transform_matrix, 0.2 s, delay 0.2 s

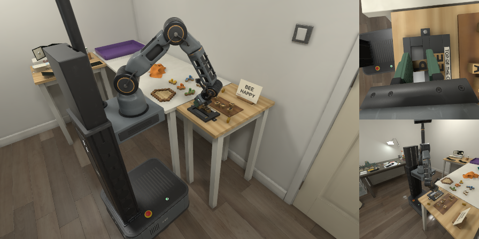R 413 -128 68, 6 64 -77, 100 -2 6, 29. Base. Camera -315 -840 702, 51 63 -59, 75 -66 -5
matrix: -0.025 0.998 0.060 0.413 0.769 -0.019 0.639 -0.128 0.639 0.062 -0.767 0.068; gripper: 0.029
base: 0.000 0.000 0.000

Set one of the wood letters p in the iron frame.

matrix: 0.074 0.995 0.067 0.406 0.729 -0.100 0.678 -0.122 0.681 -0.001 -0.732 0.066; gripper: 0.000
